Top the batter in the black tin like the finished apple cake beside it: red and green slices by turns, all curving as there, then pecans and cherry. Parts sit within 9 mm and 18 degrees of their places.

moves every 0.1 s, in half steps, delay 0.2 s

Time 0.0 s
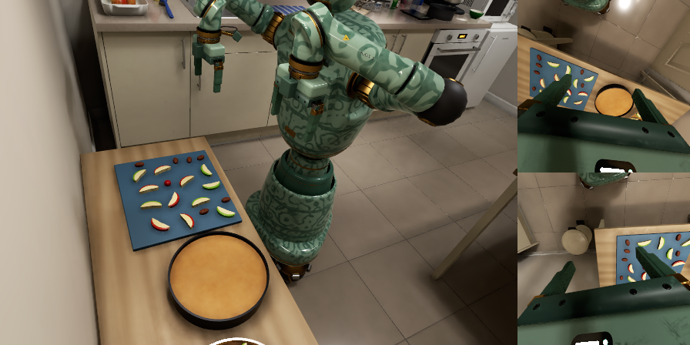C540 R479613485500600500558500419110e463557555 L537596410500600500558500419110e605562394

hold
B501500500
R502498501 B503500499
L500500500 B506500498
R500500500 B510500497
B513500496
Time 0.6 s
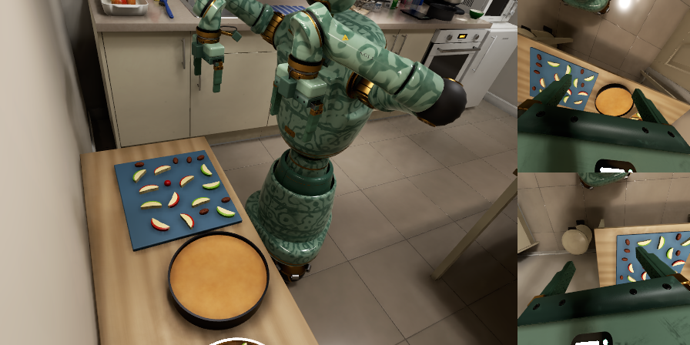C540 R479613485500600500558500419110e462557555 L536596410500600500558500418110e604562394

B515500495
B517500494
B520500493
B522500493
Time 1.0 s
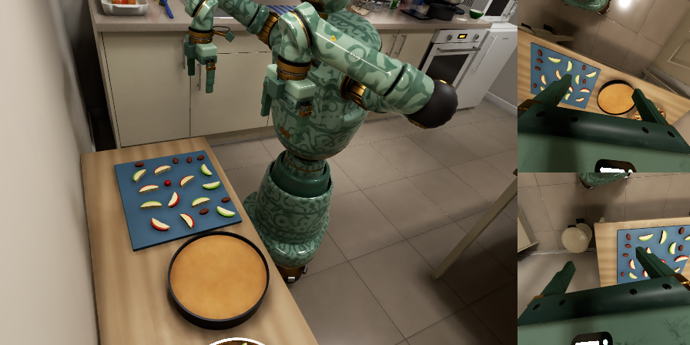C540 R473613483500600500557500418110e459557553 L529596407500600500557500418110e598562391

B522499493
B523499492
B523500492
B523500492
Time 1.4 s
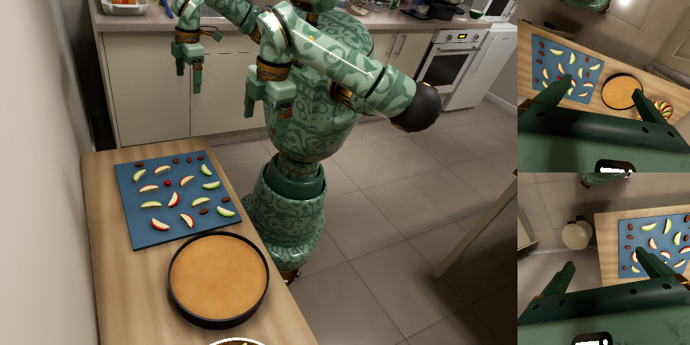C540 R464613480500600500555500417110e452557551 L519596403500600500555500416110e588562385

B522500493
B521500493
B519500494
B517500494
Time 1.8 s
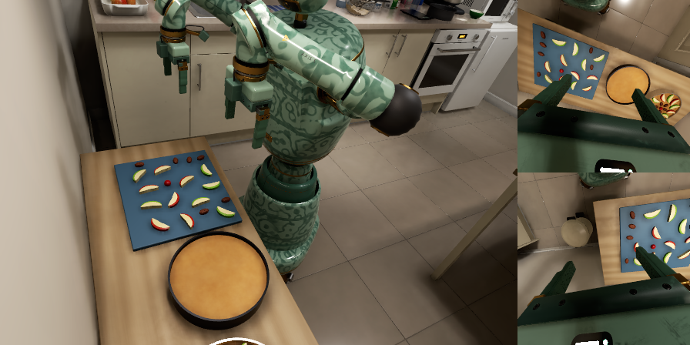C540 R455613477500600500553500415110e444557549 L508596399500600500553500415110e576562380

B514500495
B512500496
B509500497
B506500498
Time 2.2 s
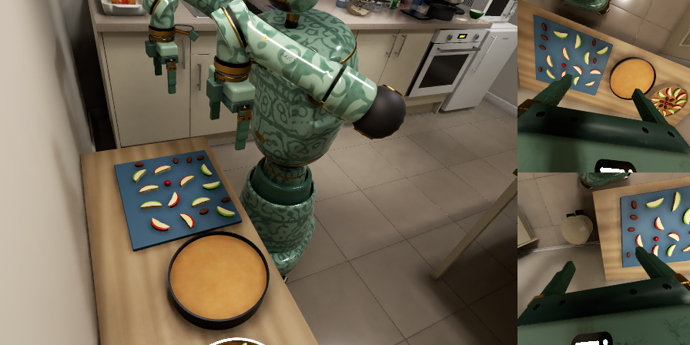C540 R449613475500600500552500414110e438557547 L500596396500600500552500414110e568562375

hold
hold
hold
R501498504 L493510504500500500491
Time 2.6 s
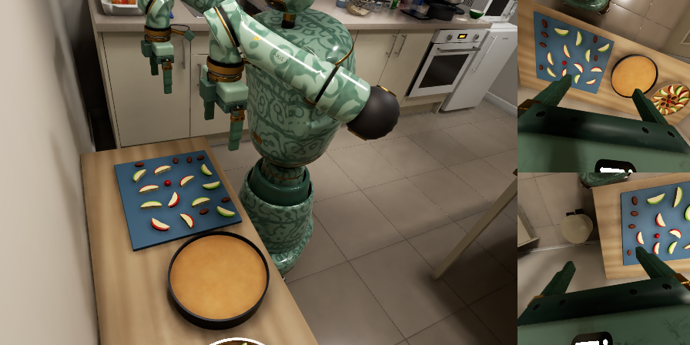C540 R447613475500600500551500414110e436557546 L498596395500600500551500414110e564562374

R502498507 L481522507500500500483
R503496511 L469540516
R504492516 L456556523500500500491
R505490520 L445572526
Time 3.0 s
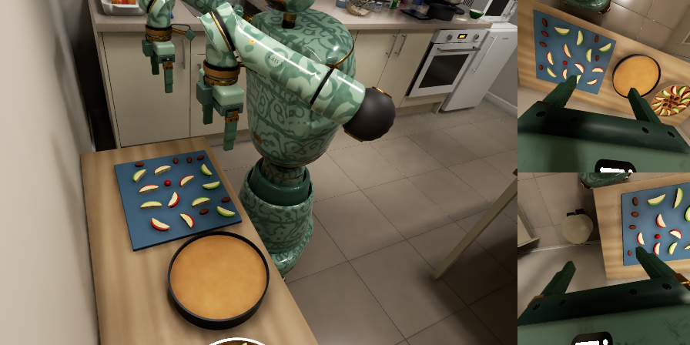C540 R447613476500600500551500414110e436557547 L495600396500600500551500414093e563563374

R506492522 L439578527500502500491
R506492522 L436580528
R506490522 L436580528499500502491
R506490522 L438580528
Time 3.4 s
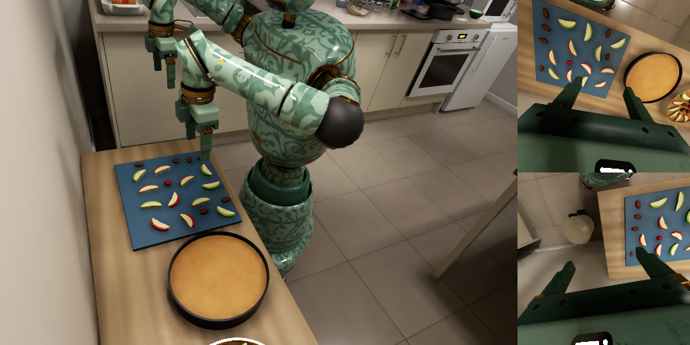C540 R448611480500600500551500414110e436556551 L483616402501600500550500414075e551569374

R506490522 L438582528499500502492
R504492522 L436582528
R506492522 L436582530499502502491
R506490522 L436580528
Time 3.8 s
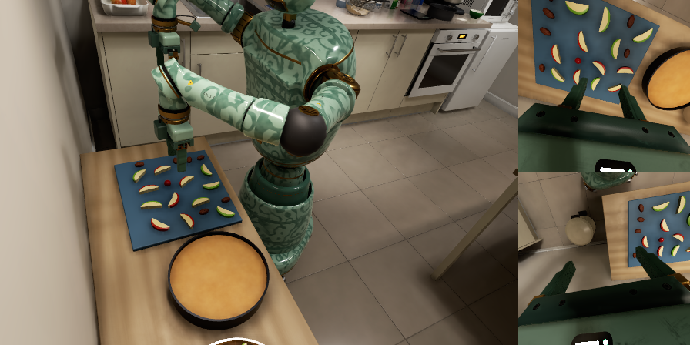C540 R449609484500600499551500414110e437556555 L469633408501600500550500414058e537578377

R506490522 L436580528499500502492
R506492522 L443574526
R506492522 L450566523499500502491
R507490521 L462546516
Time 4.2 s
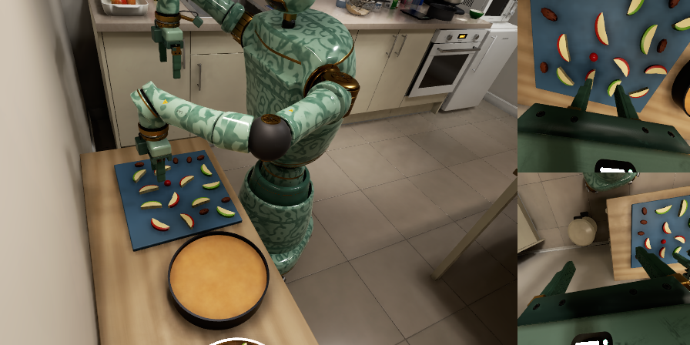C540 R450607489500600499551500414110e438555560 L455651415501600500550500413041e523588384

R505492518 L476530510
R504494514 L489516503
R504496509 L496508499
L500504500
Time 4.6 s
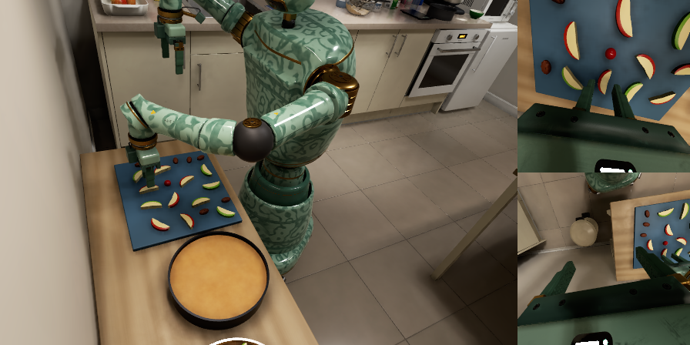C540 R451606493500600499551500414110e438555564 L448660418501600500550500413032e515596390

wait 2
L502498501
L502500501
L503512503500502500500
L505524504500502500497
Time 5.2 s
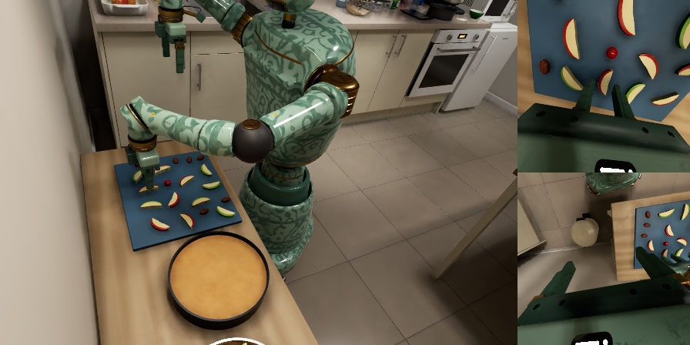C540 R452606494500600500551500414110e439555565 L448661418500600500550500413032e515597390

L503526503
L502520501499500502497
L502514501
L500506500500500500497
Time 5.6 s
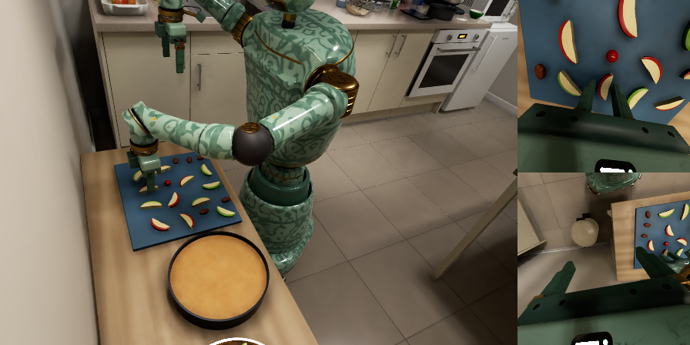C540 R451606494500600500551500414110e439555565 L449665418500600500549500413029e515599391

hold
L500498500500500500497
hold
L502498501500500500497
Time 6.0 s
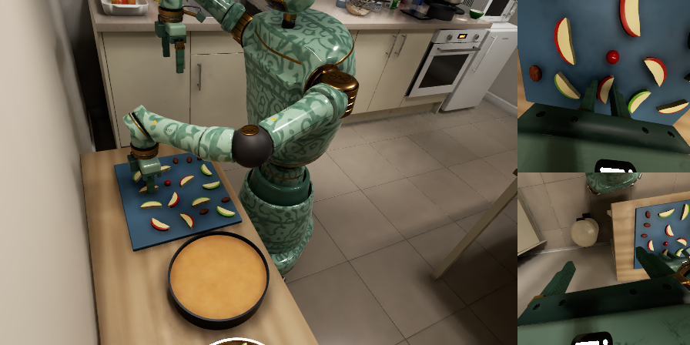C540 R452606494500600500551500414110e439555565 L449667418500600500549500413023e515600391

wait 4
L501498502
hold
hold
L500498500
L500486500
L500464500
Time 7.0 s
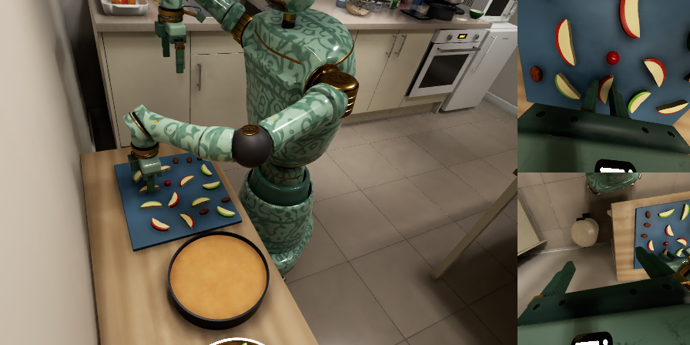C540 R452606494500600500551500414110e439555565 L449667418500600500549500413020e515600391

L507452496
L516454488500502500500
L530460473500506500500
L549466460500508500500
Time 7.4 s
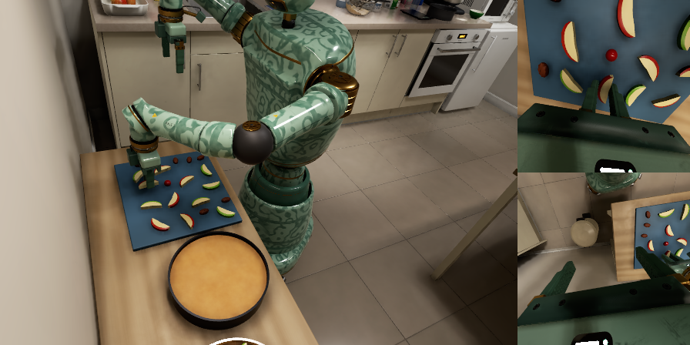C540 R451606494500600500551500414110e439555565 L449661418500600500549500413020e516597390

L563472447500510500500
L572478437500510500500e576496451
L576484434501510498500e583502455
L579492431501508498500
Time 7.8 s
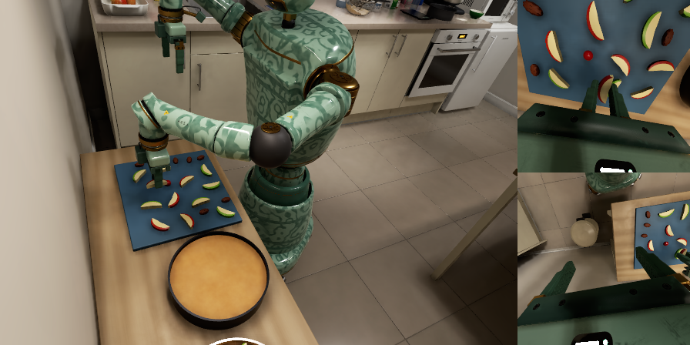C540 R451606494500600500551500414110e439555565 L458654409499600500544500410020e526592381

L579496431501508498500
L579500433501510498500
L577500432501510498500
L577500432501510498500
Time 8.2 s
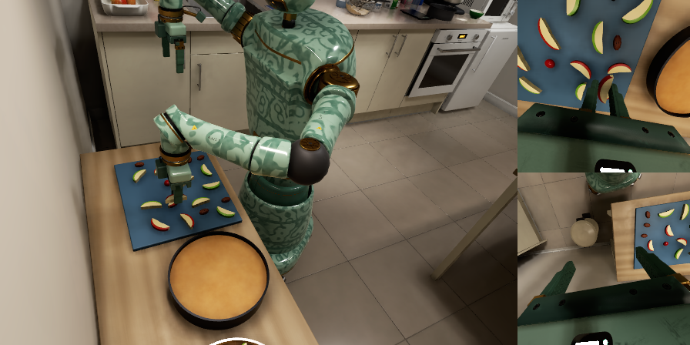C540 R452606494500600500551500414110e439555565 L475651395499600500538500408020e545593372

L578500435500510500500
L579500433500508500500
L579498433499508498500
L577498432499510498500
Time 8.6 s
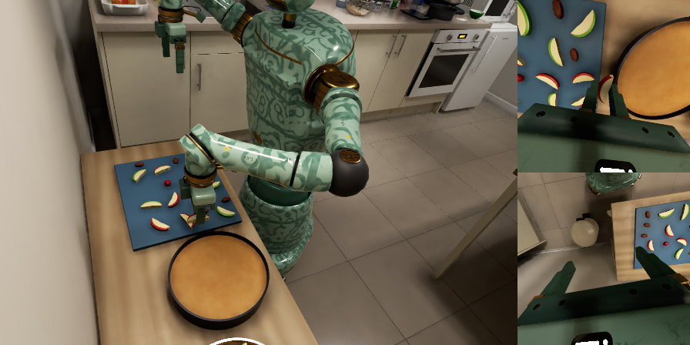C540 R452606494500600500551500414110e439555565 L491652380499600500531501405020e564593369

L575500434500510500500
L577504432500508500500
L574506435500508500500
L568510442500510500500
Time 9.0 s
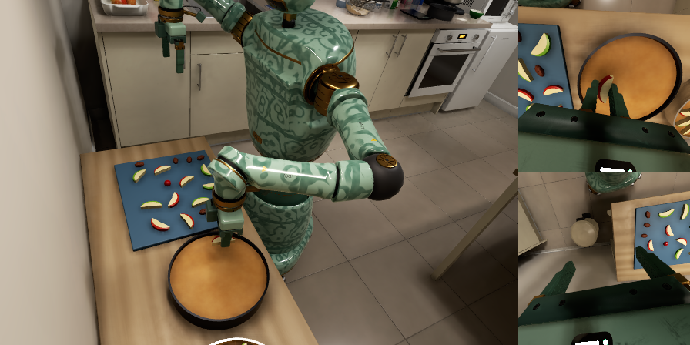C540 R451606494500600500551500414110e439555565 L507652365500600500524500403020e581593369

L554514455498508499500
L536516468498506499500
L522516481
L508512492
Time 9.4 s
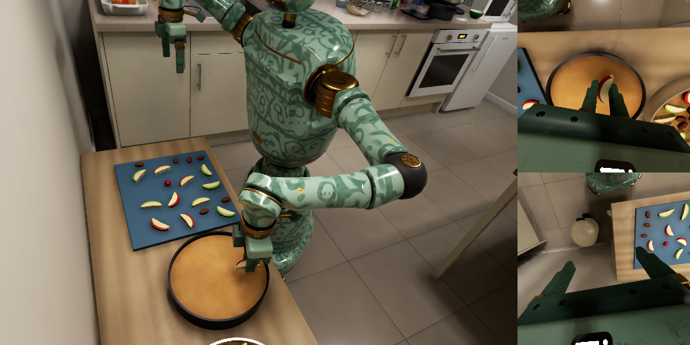C540 R452606494500600500551500414110e439555565 L522654352499600500518500402020e592593372

L502506499
hold
hold
L503506503500502500500
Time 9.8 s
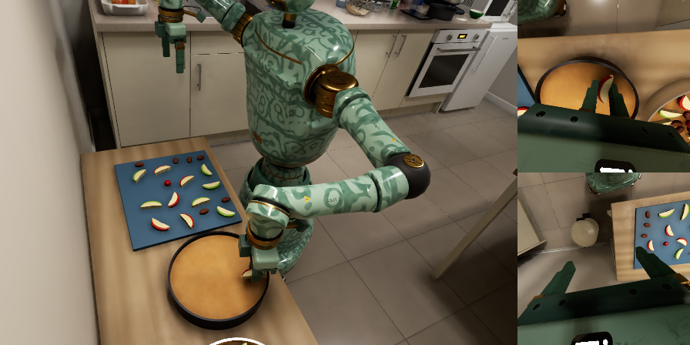C540 R452606494500600500551500414110e439555565 L524657349500600500516500401020e593594372

L505514504
L503516503
L501514502
L501510502
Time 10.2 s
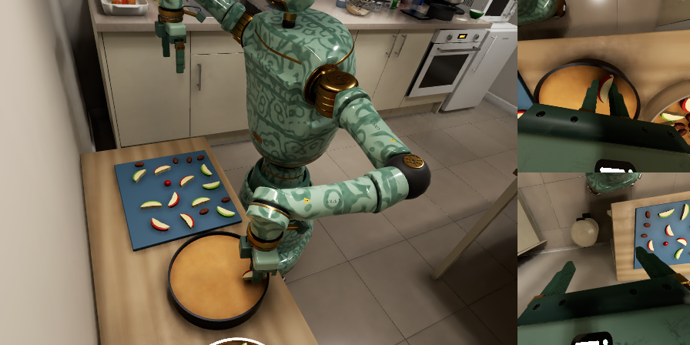C540 R452606494500600500551500414110e439555565 L525659350500600500515500401020e594594372

L502506501501500498505
hold
L500500500
hold
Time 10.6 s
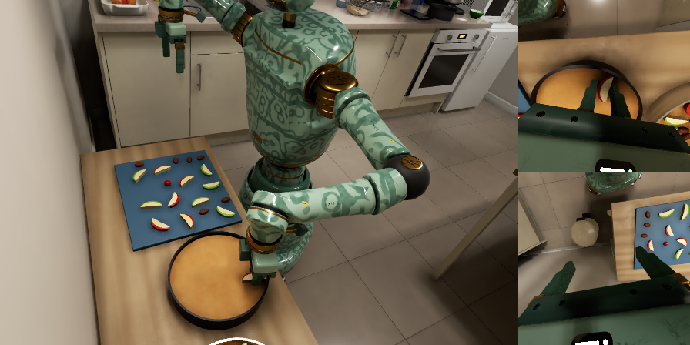C540 R452606494500600500551500414110e439555565 L525661350500600500515500401025e593594372

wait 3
L500480500
L499462502500502500500
L496466513499506502500
L489478526499512502507
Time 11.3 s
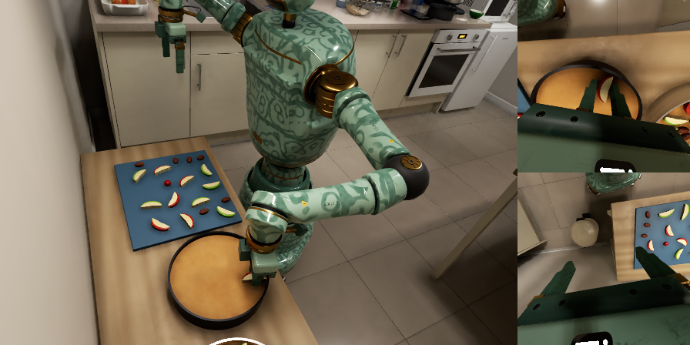C540 R452606494500600500551500414110e439555565 L525660350500600500515500401025e593594372

L478484548500520500500
L471486569500526500500
L465488582500530500500
L461492589500530500500
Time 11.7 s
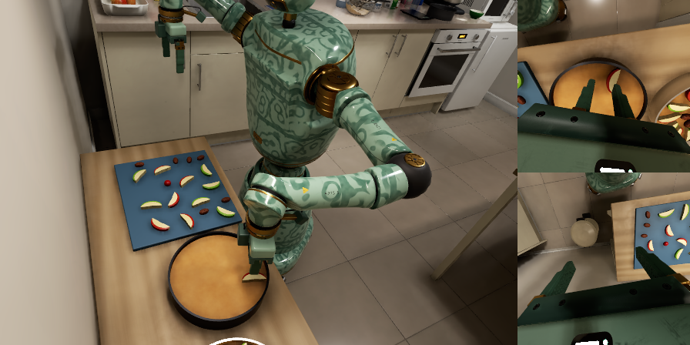C540 R452606494500600500551500414110e439555565 L522654356500600500506500400032e593593372

L458496592500528500500e460500489
L457498594502528501500e451498489
L460498593502530501500
L459498595500530500500
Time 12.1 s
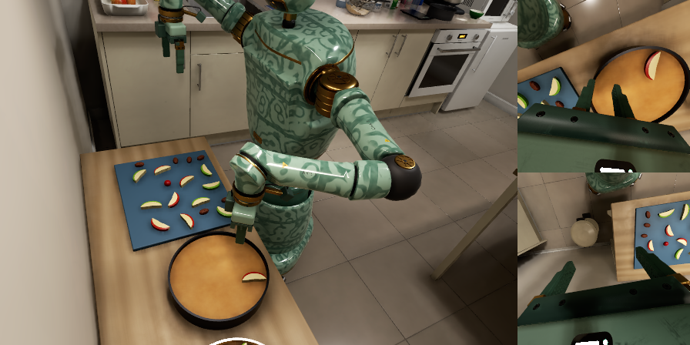C540 R452606494500600500551500414110e439555565 L514653375500600499484499401032e587594370

L459498595500530500500
L458498592502530501500
L460500591502528501500
L460500593502528501500
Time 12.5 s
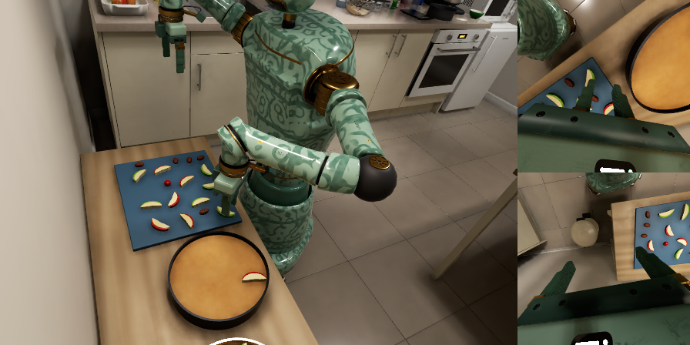C540 R452606494500600500551500414110e439555565 L505652395500600499463499407032e573595368

L459500595500530500500
L459500595500530500500
L459502595502530501500
L460508593502530501500
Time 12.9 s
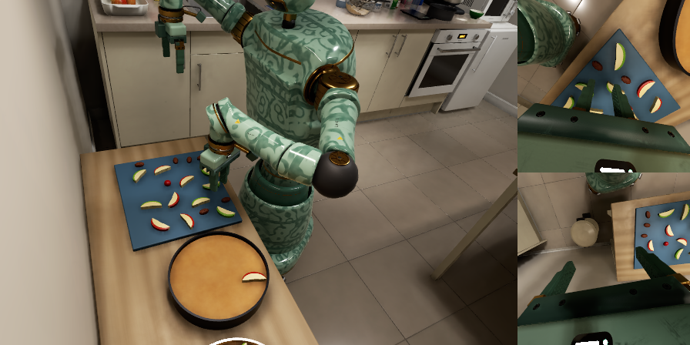C540 R452606494500600500551500414110e439555565 L497652415500600499443499418032e554596370

L462516583500528500500
L467522574500528500500
L476530556502522501500
L486532536502516501500
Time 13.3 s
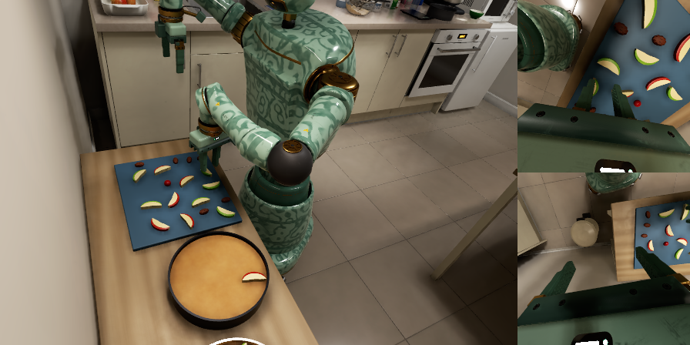C540 R452606494500600500551500414110e439555565 L488654435500600499426500432032e533597378

L493524517
L499512504
hold
hold
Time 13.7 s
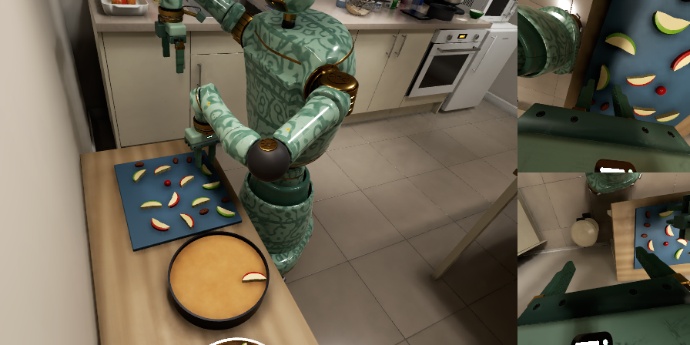C540 R452606494500600500551500414110e439555565 L484660444500600500419500442032e525602383

L500500500
hold
hold
hold
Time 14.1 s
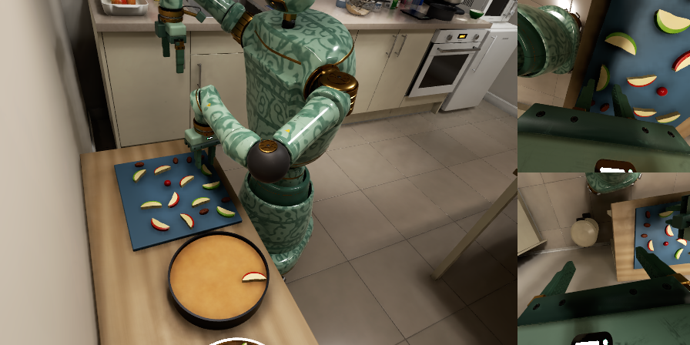C540 R452606494500600500551500414110e439555565 L484661443500600500419500442032e525603383

L502512499499502502500
L502524499499502502497
L502528499
L502522501
L500512500500500500497
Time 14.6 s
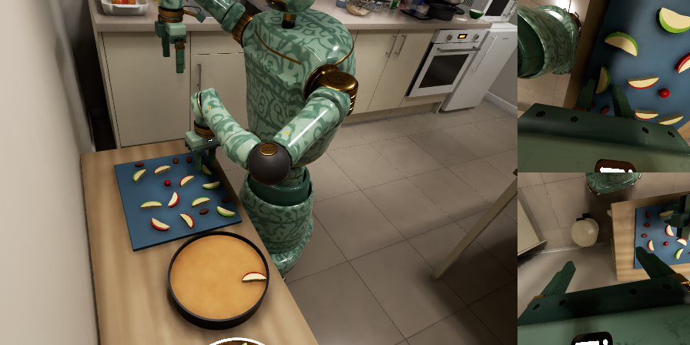C540 R452606494500600500551500414110e439555565 L485664443499600500418500443031e526605383

L500506500
L500502500500500500497
hold
L502498501500500500497
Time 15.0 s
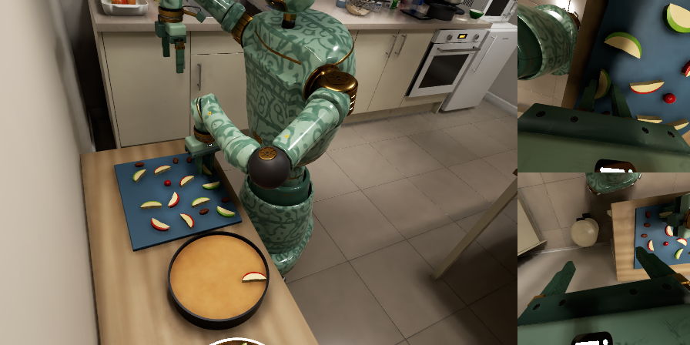C540 R452606494500600500551500414110e439555565 L485667443500600500418500443026e526608383

hold
L500494500500500500497
L500476500
L502456499
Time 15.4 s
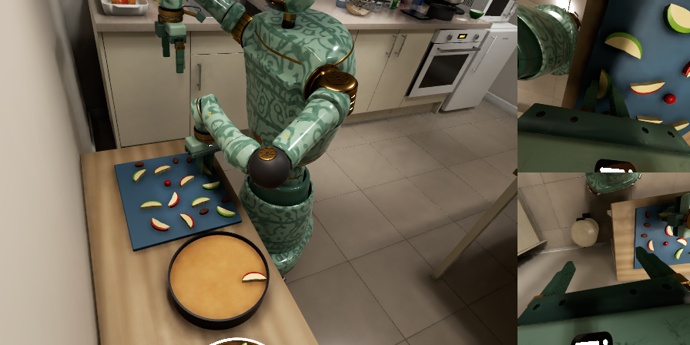C540 R452606494500600500551500414110e439555565 L485667443500600500418500443021e526608383

L507452490500506500500e507472490
L513458477500512500500
L523466454500522500500
L533468434500532500500
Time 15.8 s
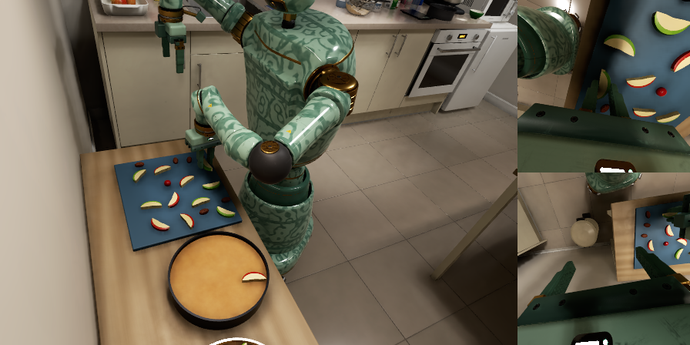C540 R452606494500600500551500414110e439555565 L485660442499600500417500444020e527603382

L539474419501542498500
L542482410499546498500
L545490407498550499500
L547494407500550500500
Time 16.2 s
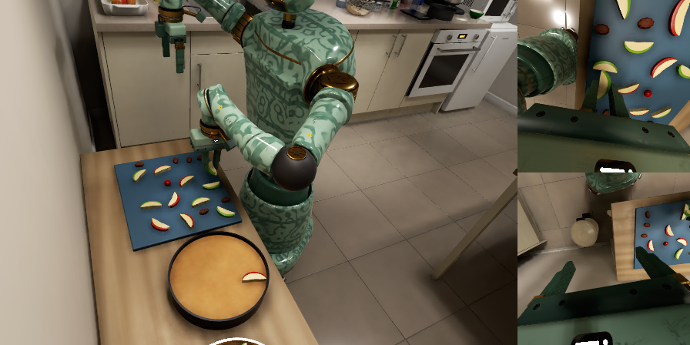C540 R452606494500600500551500414110e439555565 L491653429499600500407500464020e540600374

L546498409501548498500
L544500408498548499500
L544500408498550499500
L544500408500550500500
